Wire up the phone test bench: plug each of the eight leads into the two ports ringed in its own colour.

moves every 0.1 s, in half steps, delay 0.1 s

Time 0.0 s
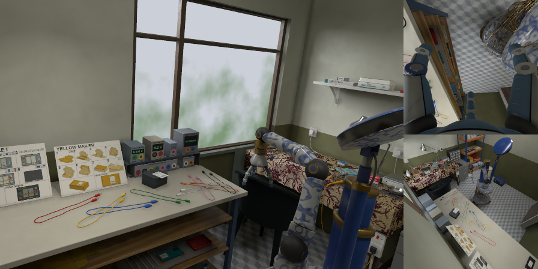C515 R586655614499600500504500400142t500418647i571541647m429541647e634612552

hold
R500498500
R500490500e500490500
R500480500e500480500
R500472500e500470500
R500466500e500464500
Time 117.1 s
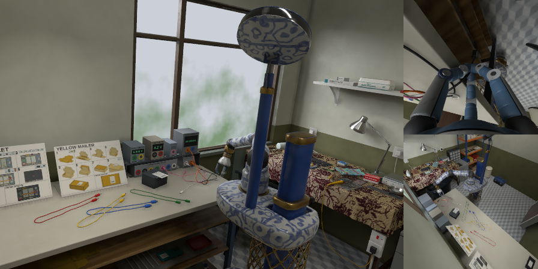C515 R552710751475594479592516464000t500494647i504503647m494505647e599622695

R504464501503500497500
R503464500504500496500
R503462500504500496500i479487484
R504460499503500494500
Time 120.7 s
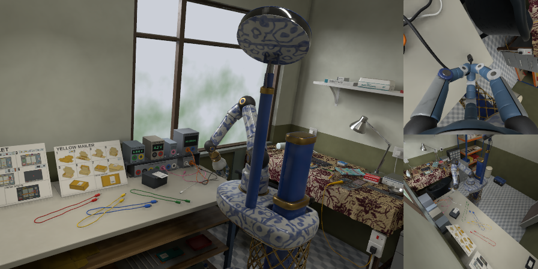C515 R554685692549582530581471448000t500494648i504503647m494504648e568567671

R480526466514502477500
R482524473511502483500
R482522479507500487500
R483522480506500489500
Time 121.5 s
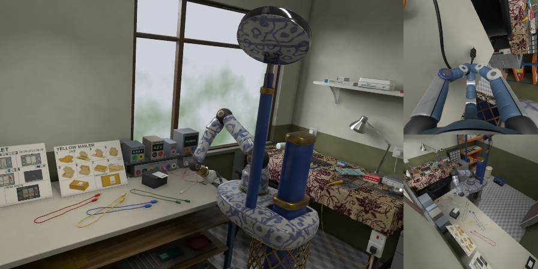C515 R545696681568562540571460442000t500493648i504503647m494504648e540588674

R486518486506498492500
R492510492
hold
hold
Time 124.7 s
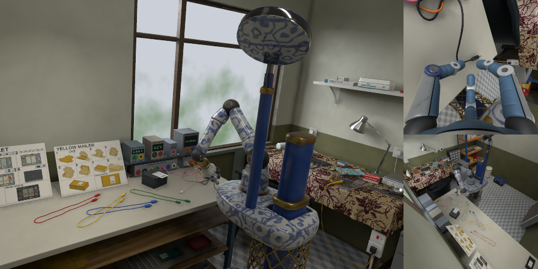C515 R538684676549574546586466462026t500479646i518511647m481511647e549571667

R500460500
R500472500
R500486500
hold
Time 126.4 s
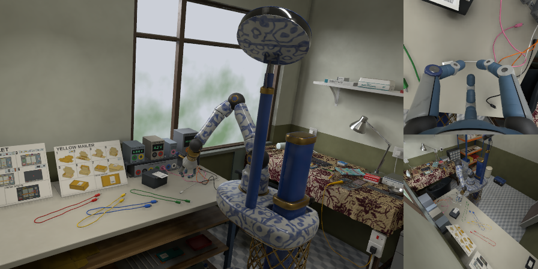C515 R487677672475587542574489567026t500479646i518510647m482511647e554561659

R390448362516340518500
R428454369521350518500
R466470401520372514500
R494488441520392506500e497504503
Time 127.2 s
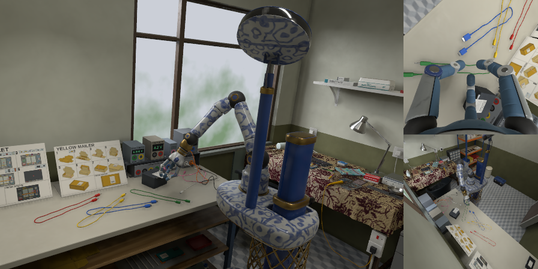C515 R466668635452584474420470552026t500479646i518510647m482511647e552558654

R562526562532444473500e490504499
R561520572534452472500e492502497
R554514576534460472500e492504497
R547508575530468473500e490504496
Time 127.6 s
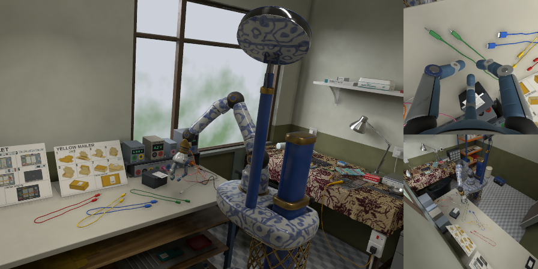C515 R477674646476595479403478512026t500479646i518510647m482511647e551559655

R538502569525476477500e490502496
R530500555523484483500e492500497
R520498537516490487500e494500497
R509498520510494493500e494500497
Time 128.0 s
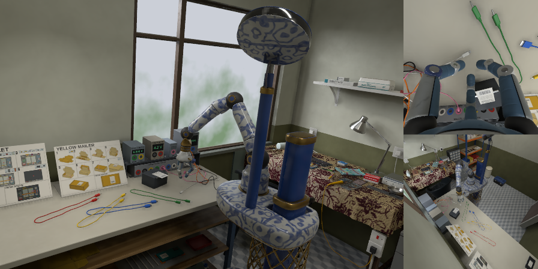C515 R488675663497600497401497486026t500479646i518510647m482511647e550560655

hold
R501500501
hold
hold
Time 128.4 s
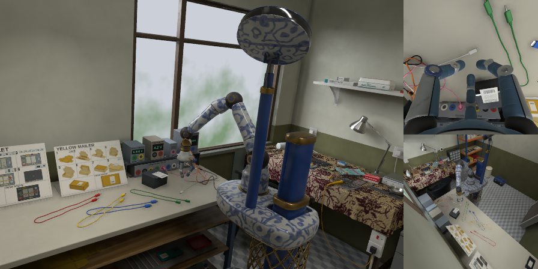C515 R489675666500600502401501484026t500479646i518510647m482511647e549560655

R499510499
R499522499
R500536500
R501542499
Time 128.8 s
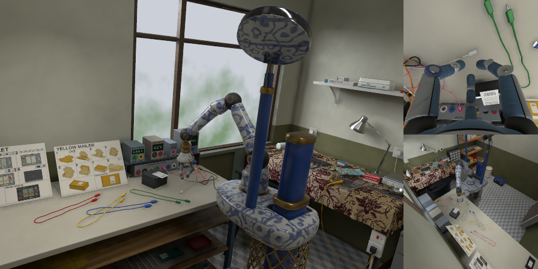C515 R489677666500600502401501484026t500479646i518510647m482511647e548561655

R501544499
R501542499
R501534501
R500524500
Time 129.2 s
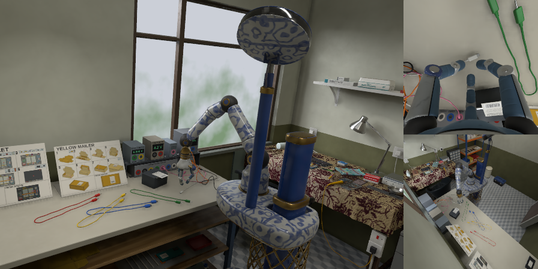C515 R489688666501600502401501484026t500479646i518510647m482511647e544565658

R500512500
R500504500
hold
hold
R499510499500502500500
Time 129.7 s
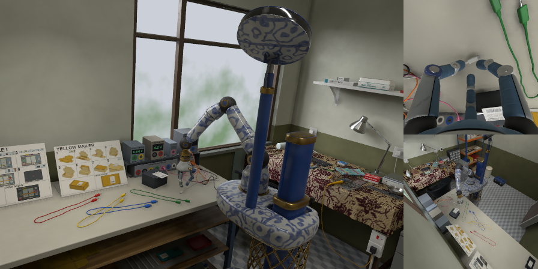C515 R489690666500600502401501484026t500479646i518510647m482511647e542567658

R496522499500504500500
R494530500501506499500
R494532500501506499500
R494530500500504500500
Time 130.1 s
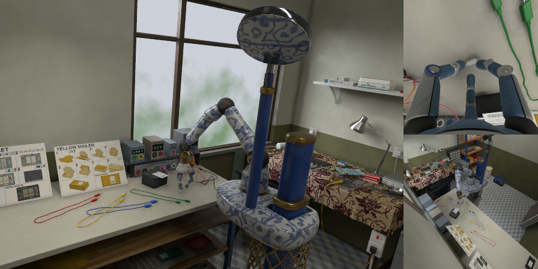C515 R488694665501600502401501486026t500479646i518510647m482511647e539570659

R494524500500504500500
R497520500
R499514499
R501512499
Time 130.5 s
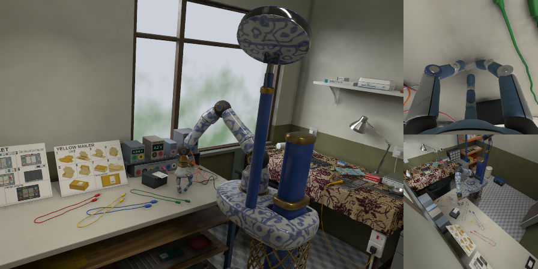C515 R487700665501600502401502489026t500479646i518510647m482511647e536573660

R501512501
R501508501
hold
hold
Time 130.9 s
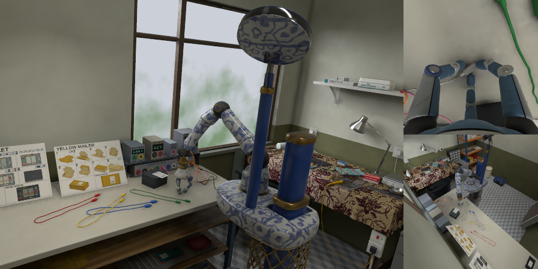C515 R487702665501600502401501489026t500479646i518510647m482511647e535575660

Rt500504500m504498500
R501504501t500502499i496498498m504497498
Rt500504498i493496497m507496497
Ri493496497
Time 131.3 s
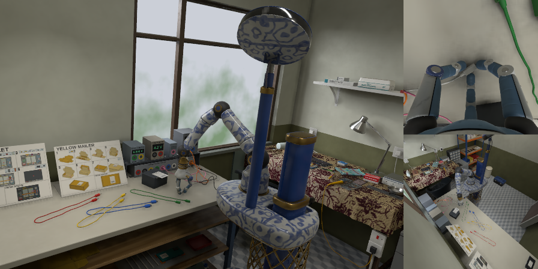C515 R487702665501600502401501489021t500482646i517510646m485509646e535575660

Rt500503499i494497498m504497498
R500500500t500501500i497499499m502499499
Ri498499500
Rt500501500
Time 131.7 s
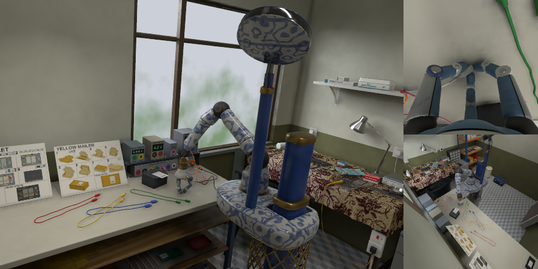C515 R487702665501600502401501489014t500483645i512507644m487507644e534575660

Rt500502500
Rm502499499
R501500501492500503500t500502499i498499499m503498499
R501500501479500510500t500503499i497498499
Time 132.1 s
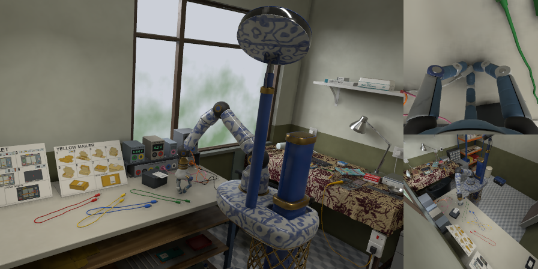C515 R487702665501600501401501489014t500484645i512507645m488507644e534575660

R501498504470500513500
R501498504466500514500
R500498506466500517500i496498498
R501498504466500517500m504497498
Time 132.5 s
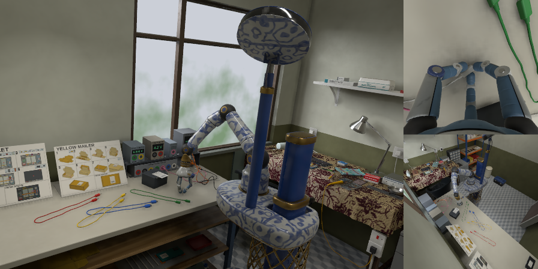C515 R488702666492598480401490490013t500484645i512507645m488507645e545580672

R501498504467500516500
R501498504466500514500m504497499
R500498506466502514500t500503499
R500500506466502517500
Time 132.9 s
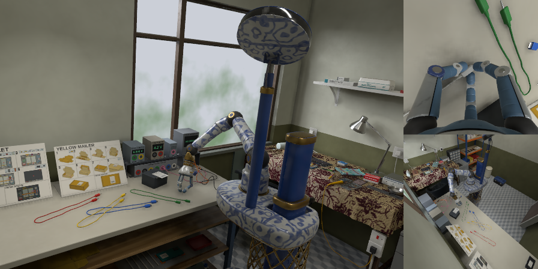C515 R488701666482589457403478494013t500484645i512507645m488507645e558591685

R501502504466500517500
R503502506466500514500i495498498
R503502506466500514500
R501500504467500516500i499500500m503497498
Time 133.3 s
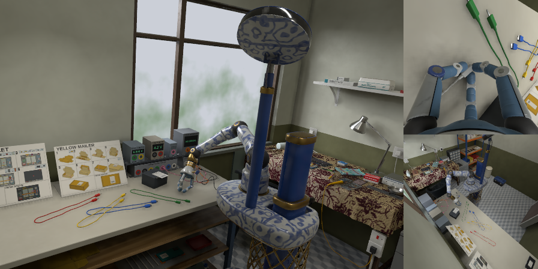C515 R488701667473573437406467501011t500484645i509506644m489507645e568607693

R501502504467500516500t500502500i502500501m501498499e531582511
R501502504467500516500t500501500
R501502504475502511500m500498500
Rt500502499
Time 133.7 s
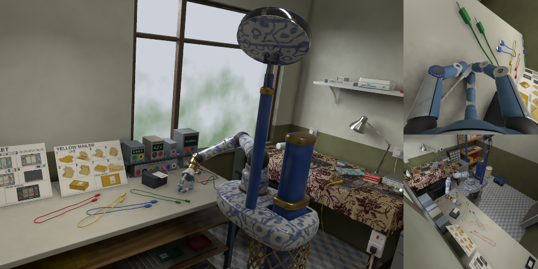C515 R488701667466553422410458510012t500484646i510505644m488508645e575624696

R501502499496500501500i501501501
Rt500501500m500499500
Ri502501501
Ri502501501m500499500
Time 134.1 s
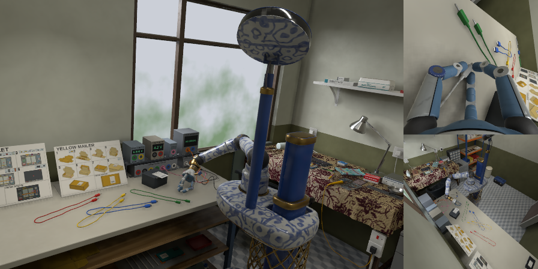C515 R488701667465550420411457512013t500484646i511506645m487508646e575628696

R499504499t500500499
Ri501501501
R500502500t499500500
R500500500m499500500
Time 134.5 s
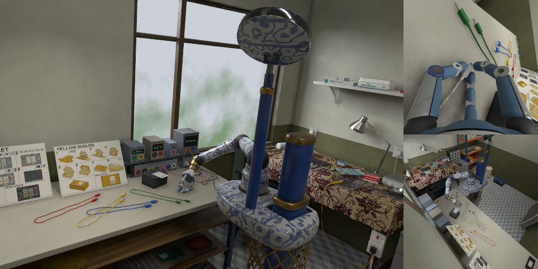C515 R488702667465550420411457512014t500483646i512507646m487508646e575628696

R500496500m500499500
Rt500504499i496498498m503496498
Rt500506497i493496496m507495496
R500498500
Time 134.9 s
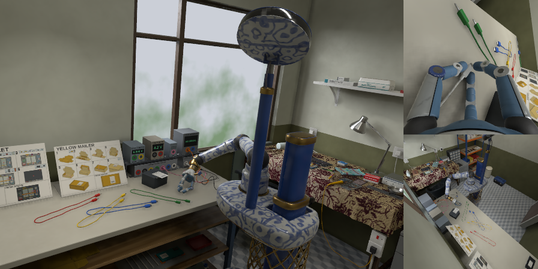C515 R488701667465550420410457512013t500484646i511506645m488507646e575628696

Rt500506498
R500498500t500505498m505494497
R500496500
R500490500
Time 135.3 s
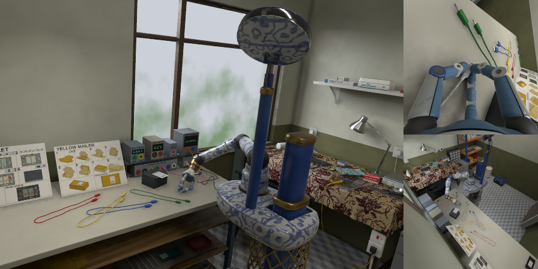C515 R488701667465550420410457512007t500486646i506503642m490508645e575628696

R500486500
R500482500
R500478500
R500476500
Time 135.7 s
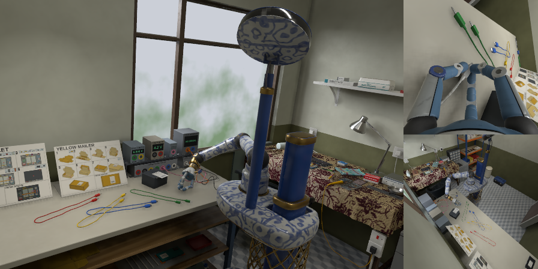C515 R488698667465550421410457512007t500486646i506503642m490508645e576626696

R500476500
R500484500
R501492499
hold
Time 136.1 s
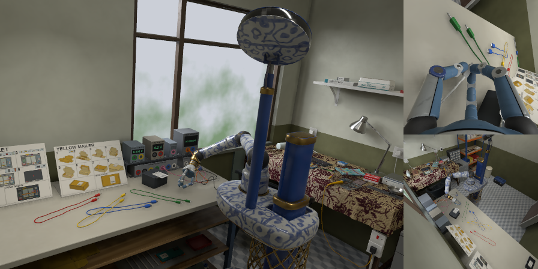C515 R488694667465550421410457512007t500486646i506503642m490508645e577623696

Rm504493497
hold
R500498503500502500500
R500494508501508499500
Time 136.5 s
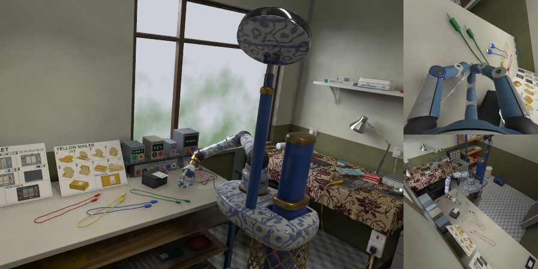C515 R488694667465550420410457512007t500485646i506503642m489508645e577622696

R500490517501516499500
R501484527501524499500
R501480533500530497500
R500478534500534497500
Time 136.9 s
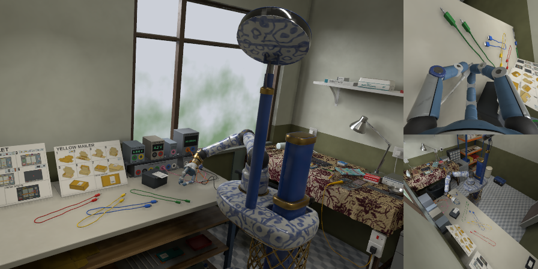C515 R488691672455551426413458524007t500485646i506503642m489508645e581620696

R499478535501536499500
R500478537501536499500
R501478535500536497500
R501480535500536497500
